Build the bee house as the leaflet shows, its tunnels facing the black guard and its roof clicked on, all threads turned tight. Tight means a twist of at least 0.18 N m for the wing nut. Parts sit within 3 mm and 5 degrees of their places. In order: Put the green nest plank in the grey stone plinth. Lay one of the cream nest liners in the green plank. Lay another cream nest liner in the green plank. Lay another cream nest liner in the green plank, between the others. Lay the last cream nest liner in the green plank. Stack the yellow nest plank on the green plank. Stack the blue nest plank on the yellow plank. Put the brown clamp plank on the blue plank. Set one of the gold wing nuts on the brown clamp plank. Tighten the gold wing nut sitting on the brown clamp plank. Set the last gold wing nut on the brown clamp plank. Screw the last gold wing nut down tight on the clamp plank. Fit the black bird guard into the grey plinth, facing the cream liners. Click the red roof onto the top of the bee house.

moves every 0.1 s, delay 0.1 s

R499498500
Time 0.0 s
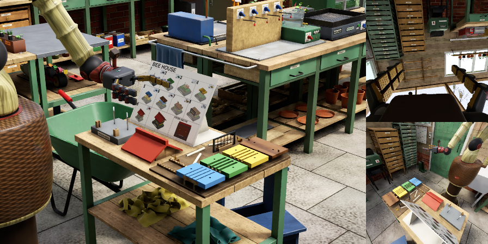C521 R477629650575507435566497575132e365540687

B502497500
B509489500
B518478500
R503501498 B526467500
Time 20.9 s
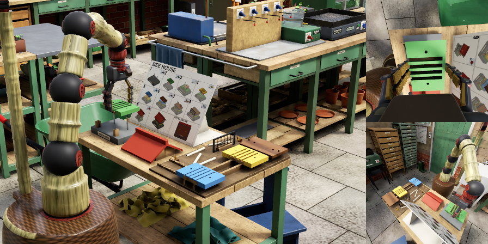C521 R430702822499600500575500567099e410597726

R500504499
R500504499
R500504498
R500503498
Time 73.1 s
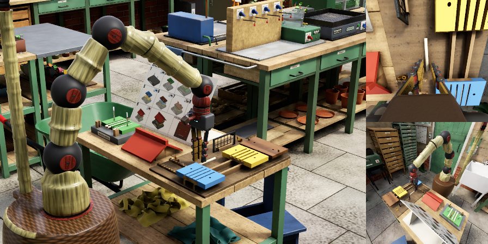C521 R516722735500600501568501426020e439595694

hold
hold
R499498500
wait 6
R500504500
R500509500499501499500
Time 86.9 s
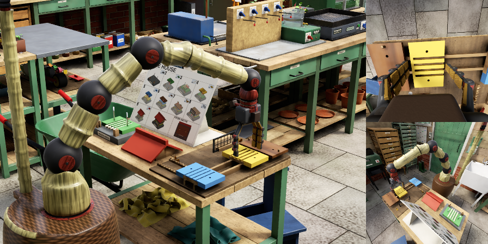C521 R560718740500600500426500433106e468613702

R498510501
R499506500
hold
hold
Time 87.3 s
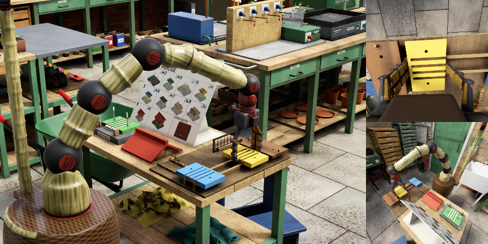C521 R559723741500600500426500433106e469615703

R499497500501500500484
hold
hold
hold
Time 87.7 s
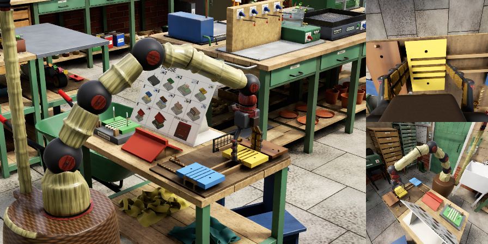C521 R559722741500600501426501433106e469615702

hold
hold
hold
hold
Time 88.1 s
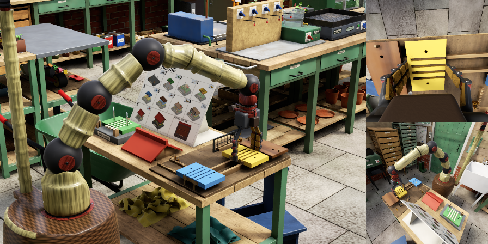C521 R559722741500600501426500433100e469615702

hold
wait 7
R499486500
R496473501
R485459509
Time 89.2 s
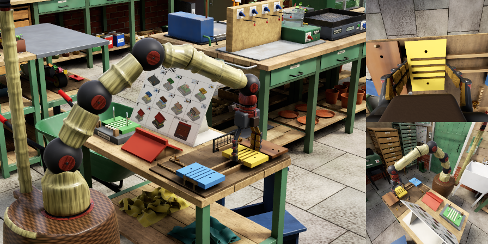C521 R559722741500600501426500433099e469614702

R469458518
R456463528
R449472532
R446480534
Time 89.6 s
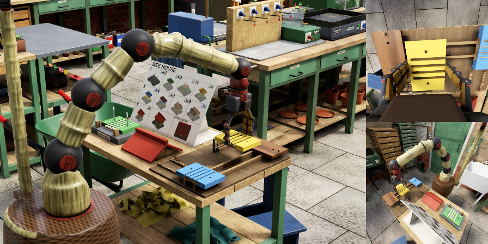C521 R549706747501600501426501433099e458606702

R445484535
R444487535
R443488535
R443490535
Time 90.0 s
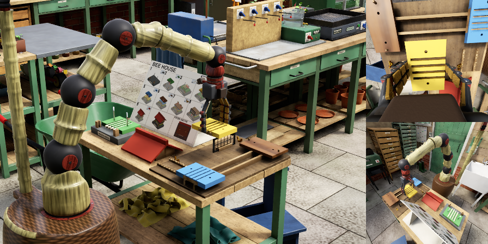C521 R527700760501600500426501433099e444598704

R443491535
R444493535
R444493535
R444494535
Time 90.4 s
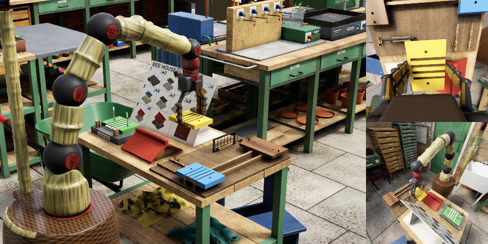C521 R504697774501600500426501433099e432594705

R444494535
R444495535
R444496535
R444497535
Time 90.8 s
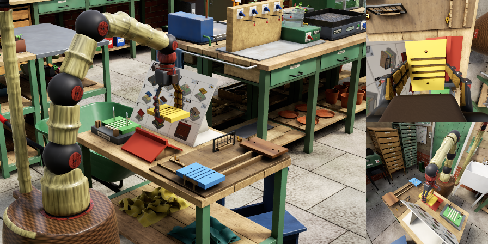C521 R481695788501600500426501433099e423592707

R444498535
R444499535
R444501535
R446503533
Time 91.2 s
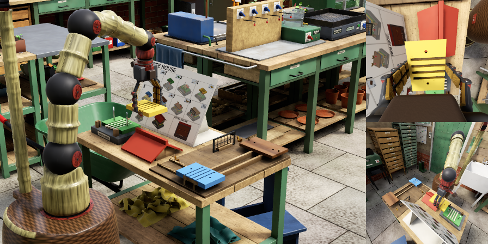C521 R459695802501600500426501433099e416593712

R451506530
R463509523
R477510515
R490507506500500501500
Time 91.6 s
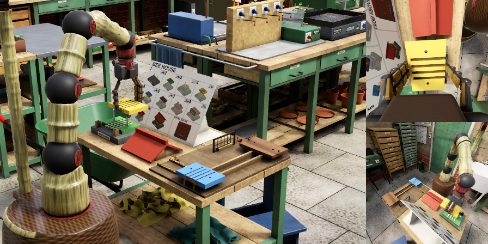C521 R439698814501600500426501433099e411595718

R497502501
hold
hold
hold
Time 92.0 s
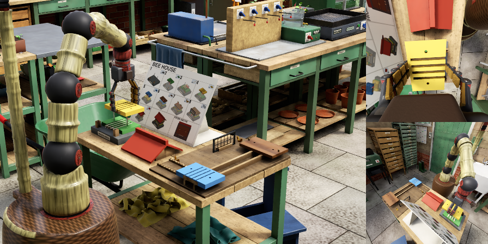C521 R436700816500600500426500433099e411596720

hold
R500498498
R501498497
hold
hold
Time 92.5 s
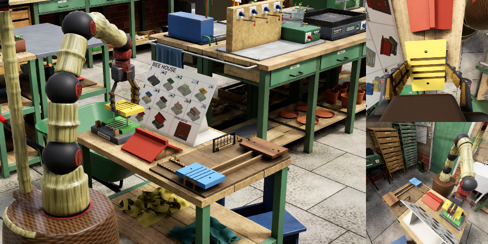C521 R437700816500600500426500433099e411596720

hold
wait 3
R493498506
R487499513
R485501516501500500500
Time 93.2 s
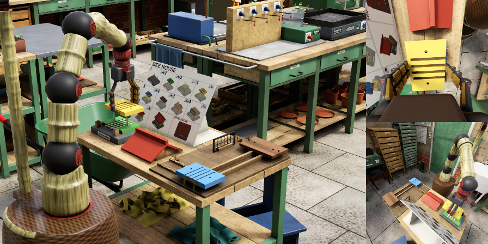C521 R435700817500600500426500433099e411596721

R488502513
R493500506
hold
hold
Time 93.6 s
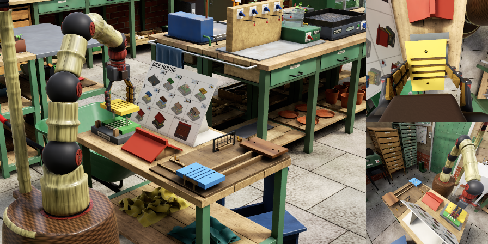C521 R431701822500600501426500433099e410597724

hold
R500498499
R500499499
R500501499
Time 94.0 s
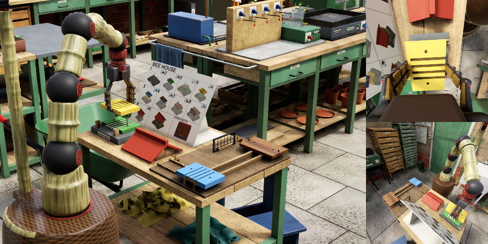C521 R431701822500600501426500433099e410597724

R500503499
R500504498
R500504498
R500504498
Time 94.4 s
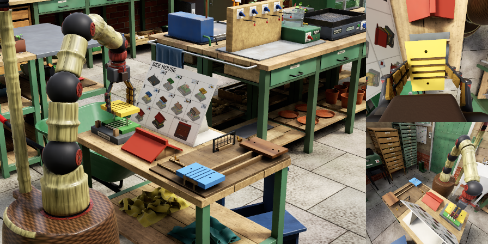C521 R431703822500600501426500433099e410598725

R500504499
R500505499
R500503498
hold
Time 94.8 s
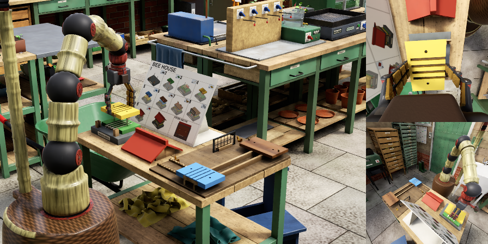C521 R431706822500600501426500433099e410598726

hold
hold
R499498499
hold
hold
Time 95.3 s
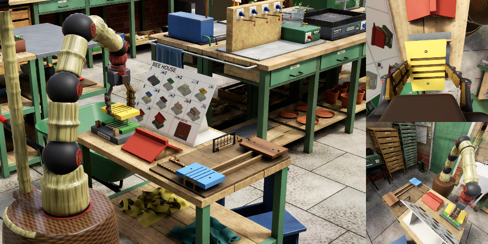C521 R431706822500600501426500433099e410598726

hold
R500498499
R500499499
R500501499
R500503499
R500504498
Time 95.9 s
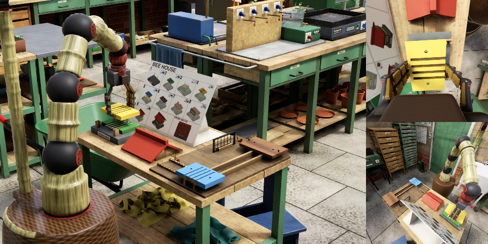C521 R431707822500600501426500433099e410599726

R500498499
hold
hold
hold
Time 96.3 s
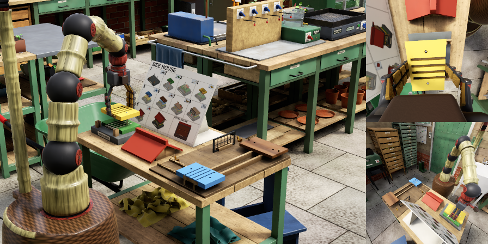C521 R431707822499600501426500433099e410599726

hold
hold
hold
R500498498
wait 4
R500496498499500500500
R500495497
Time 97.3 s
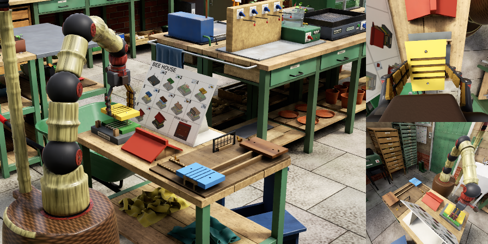C521 R431707822500600501426500433099e410599726

R500497498
R500501498
R500503498
R500503498
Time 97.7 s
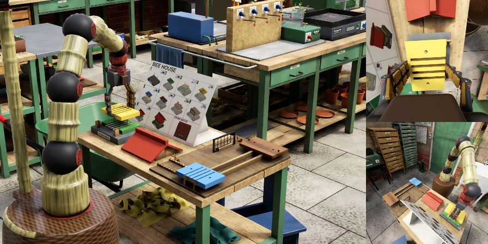C521 R431707822500600500426500433099e410599726

R500501499
hold
hold
hold
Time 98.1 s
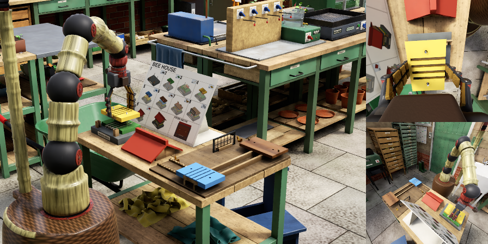C521 R431708822500600500426500433099e410599727

R499505498
R499513498
R500518498
R500517499
R500514499
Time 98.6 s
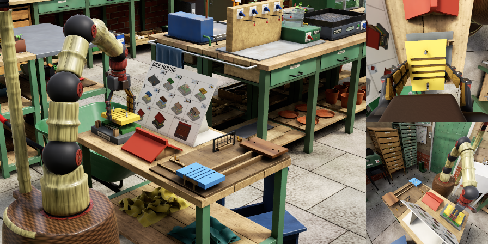C521 R431713822500600500426500433099e411600728

R500509498
R500503498
hold
hold
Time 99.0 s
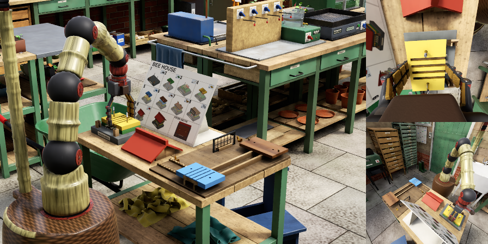C521 R431718822499600500426500433099e411602730

R500498499500500500510
hold
hold
hold
hold
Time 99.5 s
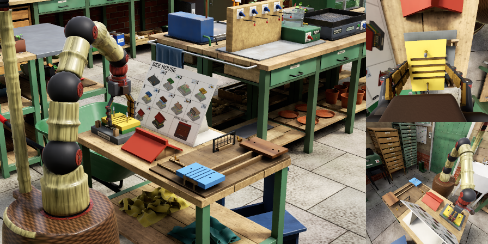C521 R431718822499600500426500433104e411602730

hold
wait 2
R500489498502500500500
R501481496505500499503
R507476488511500497500
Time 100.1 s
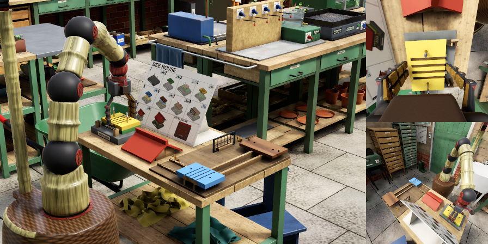C521 R431717822499600501426500433110e411601729

R515479477516500495500
R524482464519500494500
R530486454518500493500
R535489448516500492500
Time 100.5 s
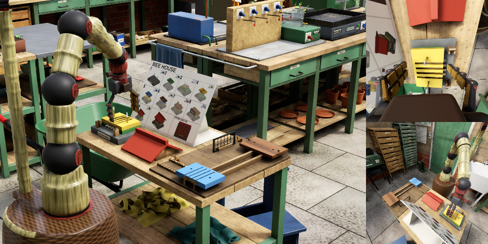C521 R437709814505598520426517435113e409593710

R537492446513501491500
R538494444509501490500
R538496443506502490500
R538496443503502490500
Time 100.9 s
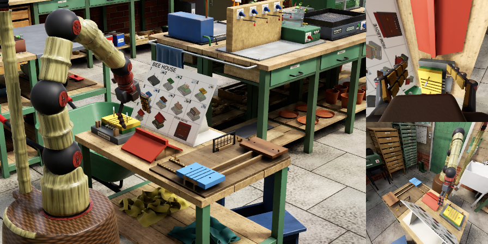C521 R452706793516591539429538441113e404588686

R538497442500502491500
R538498442498502492500
R539499442496503492500
R539500442494503493500
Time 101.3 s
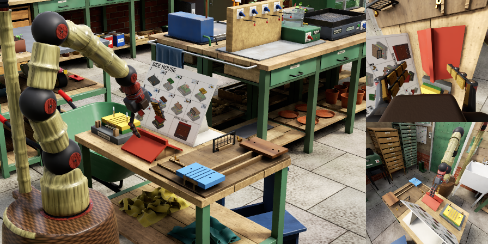C521 R467705771527586542433549444113e397588672

R539500442492503494500
R539501441490503496500
R539502441489503498500
R539502441488503501500
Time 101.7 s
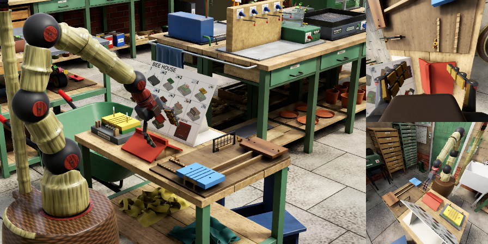C521 R483706748536587534435549442113e393588668

R538503441487502503500
R538504441487502506500
R537506441487502509500
R536508443488502513500
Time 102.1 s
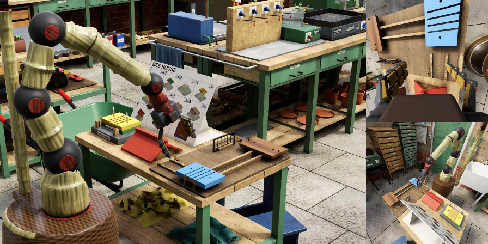C521 R498708725533592520432538436113e397587673

R533510448488501515500
R526512458490500517500
R519513469492500518500
R510513482495501514500
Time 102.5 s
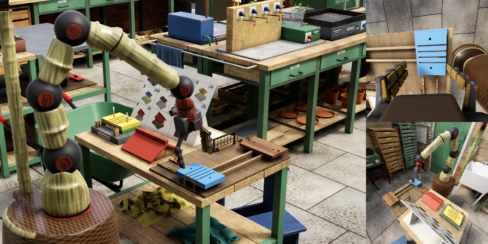C521 R511712705514599505427514433113e417588678

R504512492496500508500
R498508498498500503500
hold
hold
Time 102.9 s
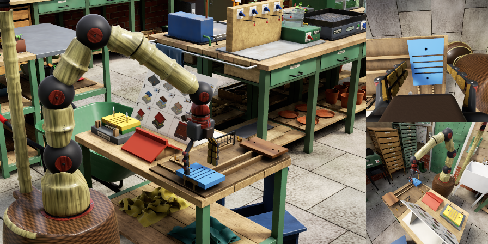C521 R514717700500600500426500433113e429591680

hold
hold
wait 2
R499498501
hold
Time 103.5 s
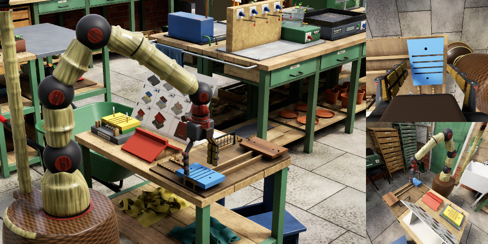C521 R514717701500600500426500433113e429591680

hold
hold
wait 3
R501504498
R502509496
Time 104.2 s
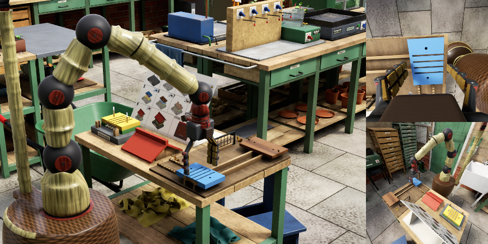C521 R514717701500600500426500433113e429591680

R502512496
R500510498
R499506499
R498502500
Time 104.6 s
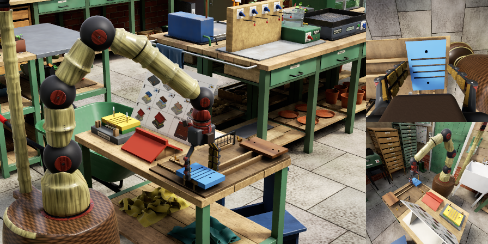C521 R515722700500600500426500433113e432592681

hold
R499499500500500500477
hold
hold
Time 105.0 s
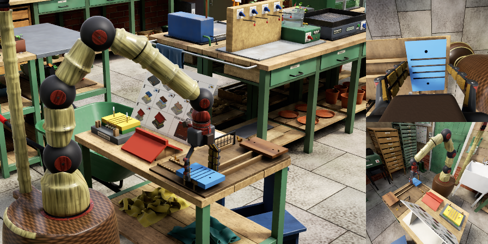C521 R515723700500600500426500433113e433593681

hold
hold
hold
hold
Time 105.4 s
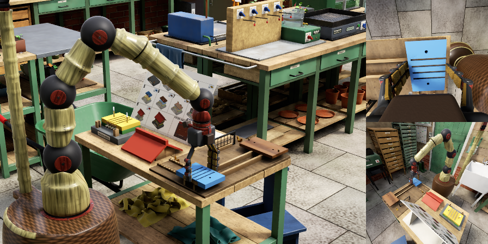C521 R515723700500600500426500433100e433593681

hold
hold
hold
hold
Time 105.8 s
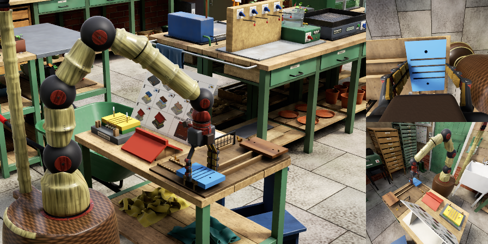C521 R515723700500600500426500433099e433593681

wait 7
R499486500
R497473502
R491461513
R481459526
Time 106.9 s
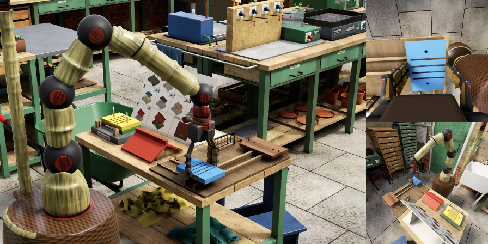C521 R515717700500600500426500433099e430591680

R473463540
R468471548
R466479552
R465484553
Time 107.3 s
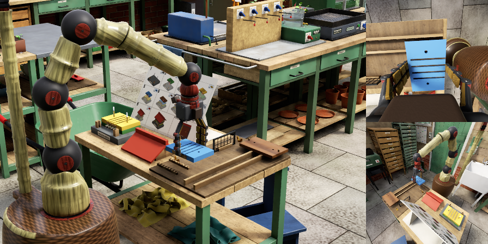C521 R504703717501600499426500433099e418588681

R464487553
R464488554
R464490554
R464491554
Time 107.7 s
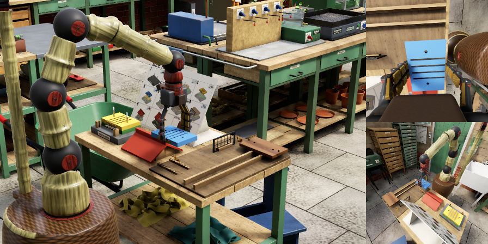C521 R489699738501600499426500433099e412587683

R464493554
R464493554
R464494554
R464495553
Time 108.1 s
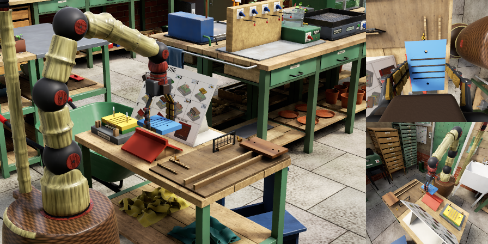C521 R475696760501600499426500433099e411587687

R465495554
R465497554
R464497554
R464499554
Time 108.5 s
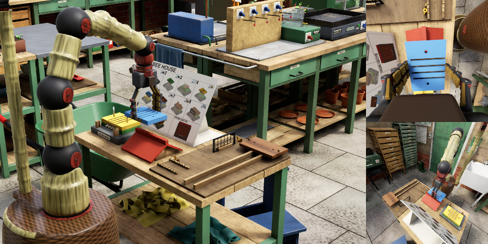C521 R460695781500600499426500433099e412588695

R464499554
R465501554
R466504551
R469507546
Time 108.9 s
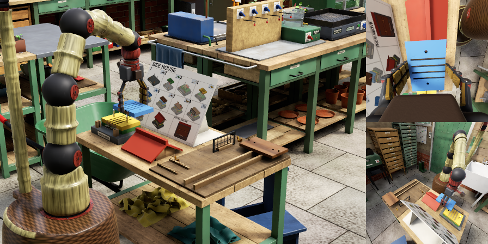C521 R445695803500600500426500433099e412591708

R476510534
R485510522
R494507509
hold
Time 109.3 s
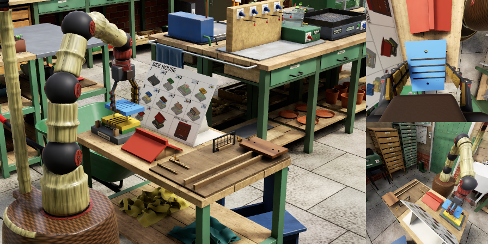C521 R437700816500600500426500433099e411595719

hold
hold
hold
hold
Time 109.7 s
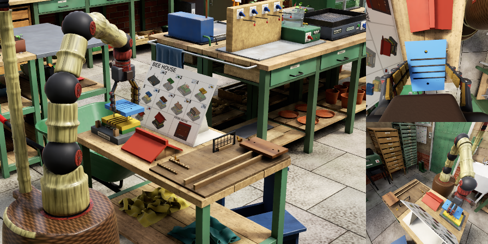C521 R437700816499600501426500433099e411596720

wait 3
R500498498
hold
hold
R494498505500499500500
R488499512
R485500515
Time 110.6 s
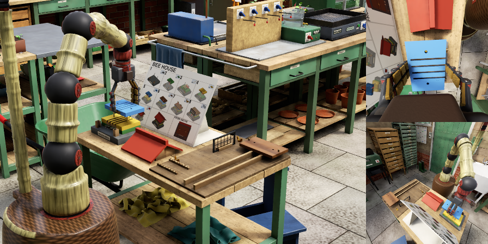C521 R436700816499600501426500433099e411596720

R488501513
R493500506500500500500
R498498501
hold
